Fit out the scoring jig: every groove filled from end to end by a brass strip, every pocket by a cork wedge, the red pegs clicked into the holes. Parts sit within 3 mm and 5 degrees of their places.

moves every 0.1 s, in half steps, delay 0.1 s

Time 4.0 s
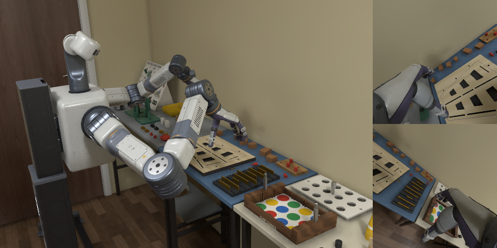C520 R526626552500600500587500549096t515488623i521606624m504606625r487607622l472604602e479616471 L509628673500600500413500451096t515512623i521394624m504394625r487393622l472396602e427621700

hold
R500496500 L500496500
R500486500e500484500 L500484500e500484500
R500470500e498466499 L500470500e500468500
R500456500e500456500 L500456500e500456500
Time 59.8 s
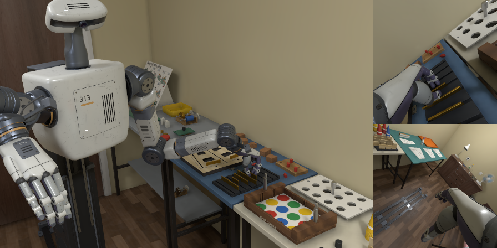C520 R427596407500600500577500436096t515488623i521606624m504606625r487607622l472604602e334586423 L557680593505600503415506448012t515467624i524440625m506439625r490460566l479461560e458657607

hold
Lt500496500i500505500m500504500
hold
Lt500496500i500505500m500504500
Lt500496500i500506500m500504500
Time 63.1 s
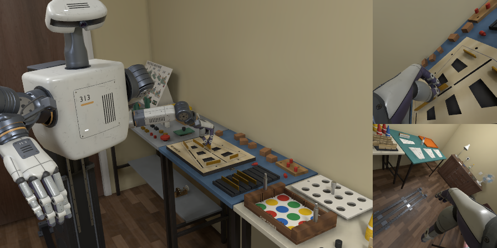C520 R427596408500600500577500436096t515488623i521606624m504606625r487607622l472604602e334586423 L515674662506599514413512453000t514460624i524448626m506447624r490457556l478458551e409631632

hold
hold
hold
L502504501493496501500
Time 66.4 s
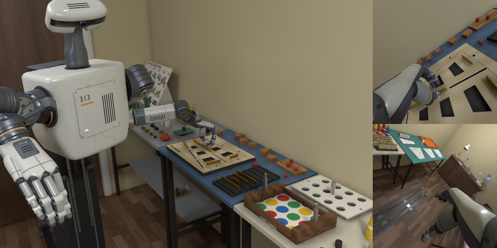C520 R427596408500600500577500436096t515488623i521606624m504606625r487607622l472604602e334586423 L517672657509600500415508449013t515467624i524439625m506439626r490460566l478460559e410631633

L558486386502500501500
L558490386502500501500e575542493
L558494386501500503500e586538497
L558498386501500503500e595540486
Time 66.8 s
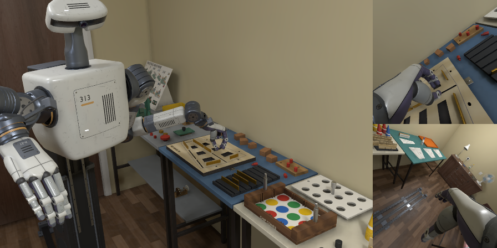C520 R427596407500600500577500436096t515488623i521606624m504606625r487607622l472604602e334586423 L529668633508600501415508449013t515467624i524439625m506439626r490460566l479461560e423641630

L560500387501500503500
L561502385502500501500
L557508390502500501500
L551512400501500503500
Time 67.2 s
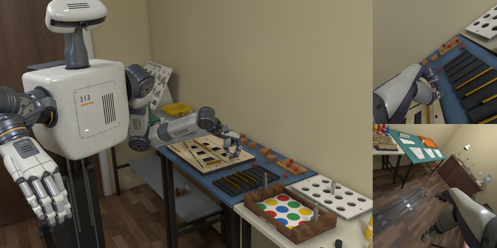C520 R427596408500600500577500436096t515488623i521606624m504606625r487607622l472604602e334586423 L541668609507600502415507448013t515467624i524439625m506439626r490460566l479461560e444650624

L541514418501500503500e567518457
L529520443e542510470
L516528470e514506483
L505526487
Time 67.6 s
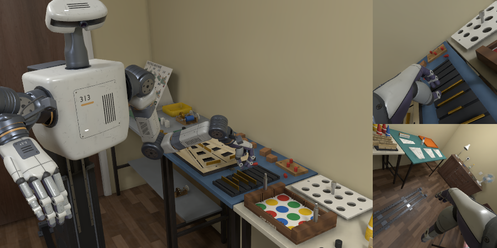C520 R427596407500600500577500436096t515488623i521606624m504606625r487607622l472604602e334586423 L550671591505600503415506448013t515467624i524439625m506439626r490460566l479461560e458655614

hold
L500504500
hold
L500500500
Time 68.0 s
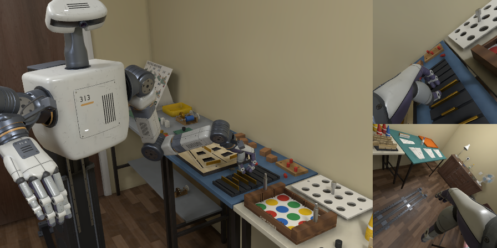C520 R427596407500600500577500436096t515488623i521606624m504606625r487607622l472604602e334586423 L551675589505600503415506448013t515467624i524439625m506439626r490460566l479461560e458655613

L500504500500498500500
L500512500
L500516500500498500500
L500520500
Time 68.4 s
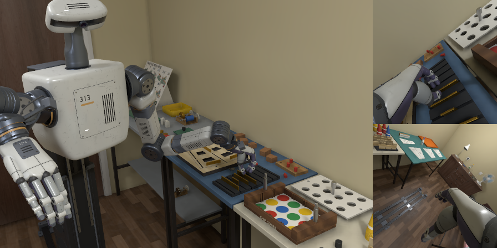C520 R427596407500600500577500436096t515488623i521606624m504606625r487607622l472604602e334586423 L551676589505600503415506447013t515467624i524439625m506439626r490460566l479461560e457656612

L500518500
L500516500
L500510500
hold
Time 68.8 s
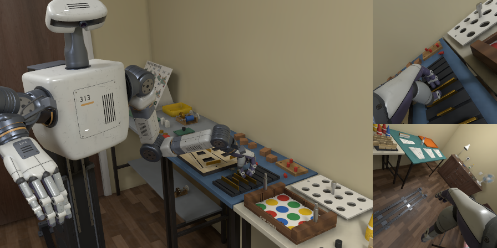C520 R427596407500600500577500436096t515488623i521606624m504606625r487607622l472604602e334586423 L551680589505600503415506447013t515467624i524439625m506439626r490460566l479461560e456656612

hold
hold
Lt500496500i500505500m500506500
hold
Lt500496500i500505500m500506500
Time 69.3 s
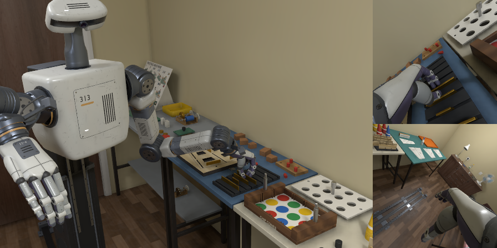C520 R427596407500600500577500436096t515488623i521606624m504606625r487607622l472604602e334586423 L551680589505600503415506447009t515465624i524441626m506442626r490460566l479461560e456656612

Lt500496500i500506500m500506500
Lt500496500i500505500
Lt500499500i500502500m500502499
Lt502480491i497509495m499510493r500499498l500500499
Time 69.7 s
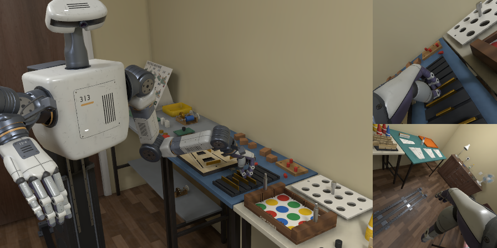C520 R427596407500600500577500436096t515488623i521606624m504606625r487607622l472604602e334586423 L551680589505600503415506447001t515463625i524447626m507447627r490460566l479461560e456656612

L500502500t506461478i495518490m498519487r500500497l500500497
Lt509452465i494524485m497525482l501500497
Lt508454467r500500497
L500496500t508454467i494525486m497526483r500500497l501499497
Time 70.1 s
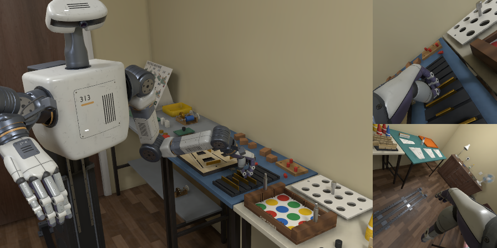C520 R427596407500600500577500436096t515488623i521606624m504606625r487607622l472604602e334586423 L551681589505600503415506447000t515459623i523447625m506447625r490460564l479461557e456656612

L500488500
L500476500m497526482r500500497
L500462500r500500497l500500498
L489452519
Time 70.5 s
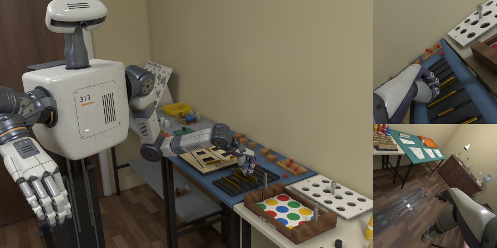C520 R427596407500600500577500436096t515488623i521606624m504606625r487607622l472604602e334586423 L551678589505600503415506447000t515459623i524447625m507447625r491460561l479460555e456656612

L470452559503502499500r499499497l500500498e478482545
L454462591504502500500e446472564
L449474604505504498500e427468562
L448486606r500499499l500499499e413464555
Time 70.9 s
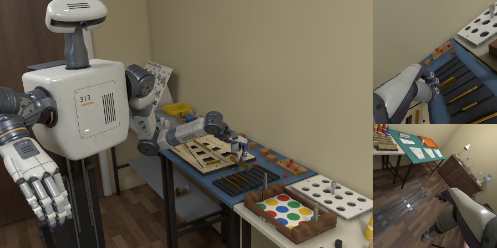C520 R427596407500600500577500436096t515488623i521606624m504606625r487607622l472604602e334586423 L546669600505600505415507448000t515459623i524447625m507447625r490460557l479460552e452653620

L445494607505504498500e407458549
L447500603505504498500e405454539
L448506602505502498500r500498499l500499499e411454529
L453512593504502497500e423458519
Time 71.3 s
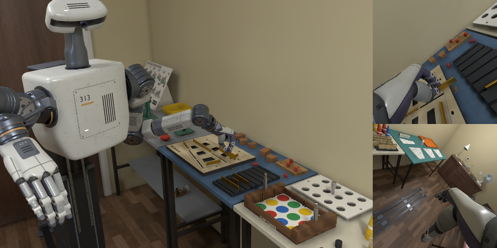C520 R427596407500600500577500436096t515488623i521606624m504606625r487607622l472604602e334586423 L533667626507599508413510451000t515459623i524447625m507447625r490459557l478459551e433644631

L464520574504502497500e440466510
L477526546
L488532521
L497528505
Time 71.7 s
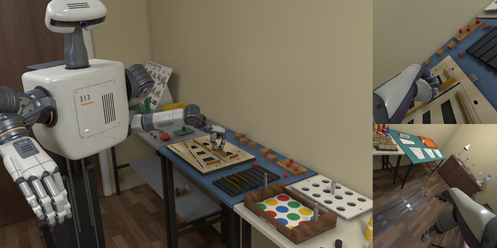C520 R427596408500600500577500436096t515488623i521606624m504606625r487607622l472604602e334586423 L527672640508599510413512452000t515459623i524447625m507447625r490457556l478458551e419637633

hold
hold
hold
L500506500
L501512498501500498500
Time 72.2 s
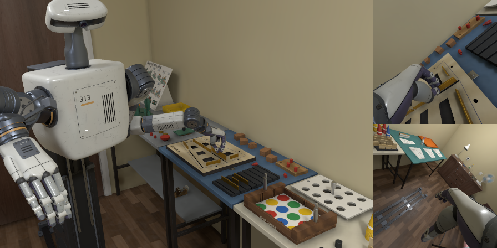C520 R427596407500600500577500436096t515488623i521606624m504606625r487607622l472604602e334586423 L527675640508599510413512452000t515459623i524447625m507447625r490457556l478458551e418637632

L501514498
L500510500
L501508498
L503506495
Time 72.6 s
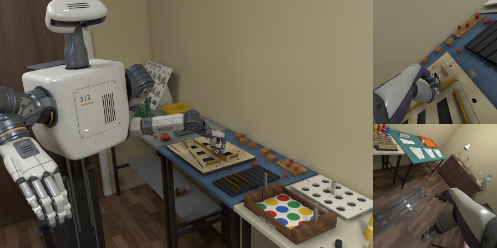C520 R427596407500600500577500436096t515488623i521606624m504606625r487607622l472604602e334586423 L527677640509599511413513452000t515459623i524447625m507447625r490457556l478458551e418638631

L502506496498500499500t508455468m497527481
L500506500495500497500
L499510502496500495500
L499512502496500495500
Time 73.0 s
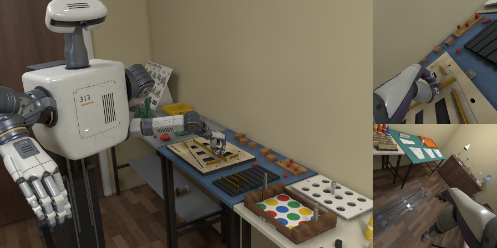C520 R427596407500600500577500436096t515488623i521606624m504606625r487607622l472604602e334586423 L527679639510599509413513452000t515459623i524447625m506447625r490457556l478458551e418639630

hold
hold
hold
Lt505464479i495519490m498521486
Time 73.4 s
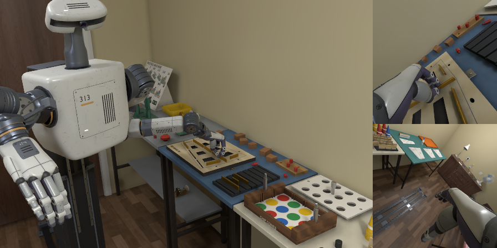C520 R427596407500600500577500436096t515488623i521606624m504606625r487607622l472604602e334586423 L527680639512599507414514452000t515459623i524447625m506447625r490457556l478458551e417639629

L498500499t501486495i498507497m499508496
Lt500501500i500499500m500499500
L500498500t500503500i500497500m500497500
L500492500t500504500i500495500m500495500
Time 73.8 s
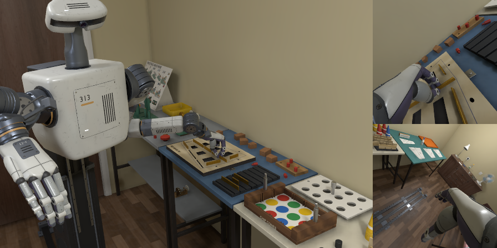C520 R427596407500600500577500436096t515488623i521606624m504606625r487607622l472604602e334586423 L527680639512599507414514452000t515461624i524446625m506446626r490457556l478458551e417639629

L500482500t500506500i500494500m500493499r500502504l500501504
L501466494r500501504l500501503
L508456482499500502500t500503501m500497500r500502507l501502506
L520458447498498504500l500500503e538512510
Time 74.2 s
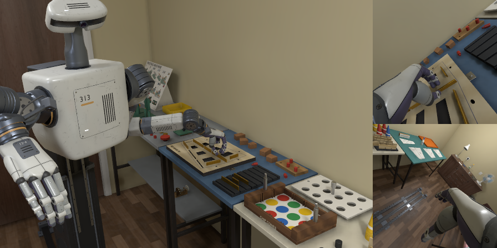C520 R427596407500600500577500436096t515488623i521606624m504606625r487607622l472604602e334586423 L527675638512599507414514452012t515467624i524440625m506439625r490459559l478459554e417638630

L532468413498498504500r500500504l500500503e559524505
L539478396498498504500t500499500r500500502l500500502e574536491
L539488392498498504500r500500502e582544477
L538494391498498504500e586546465
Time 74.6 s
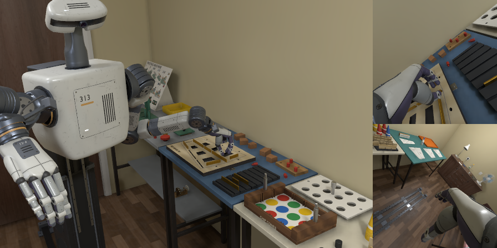C520 R427596407500600500577500436096t515488623i521606624m504606625r487607622l472604602e334586423 L534669620509599506414511450013t515467624i524439625m506439625r490459564l478460558e428643630

L538498391498498504500r500500502l500500501e588544457
L537502397497498505500
L536510401
L529514418498500504500l501501501
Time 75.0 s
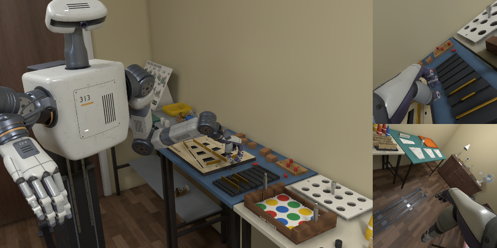C520 R427596407500600500577500436096t515488623i521606624m504606625r487607622l472604602e334586423 L541669597507600504415508449013t515467624i524439625m506439625r490459566l478460559e446652621

L520520438
L513526464497500501500
L506528485
L500518496
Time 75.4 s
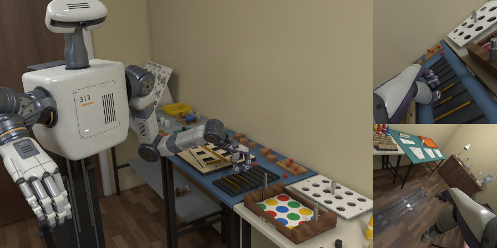C520 R427596407500600500577500436096t515488623i521606624m504606625r487607622l472604602e334586423 L545673586505600504415506448013t515467624i524439625m506439625r490459566l479461560e454656612

hold
hold
L500500500
hold
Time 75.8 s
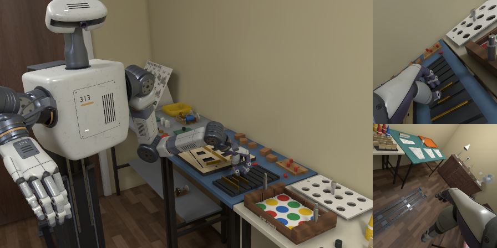C520 R427596407500600500577500436096t515488623i521606624m504606625r487607622l472604602e334586423 L545675585505600503415506448013t515467624i524439625m506439625r490459566l479461560e453656612

hold
hold
hold
hold
L500508500500498500500
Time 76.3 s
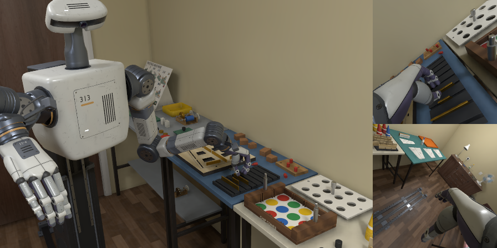C520 R427596407500600500577500436096t515488623i521606624m504606625r487607622l472604602e334586423 L545675585505600503415506448013t515467624i524439625m506439625r490459566l479461560e453656612

L501516503500496500500
L501520503
L500520500e495498504
L498516499
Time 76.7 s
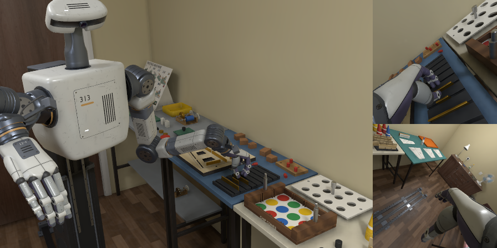C520 R427596407500600500577500436096t515488623i521606624m504606625r487607622l472604602e334586423 L545678586505600503416506447013t515467624i524439625m506439625r490459566l479461560e452656611

L500512500
L500508500
hold
hold
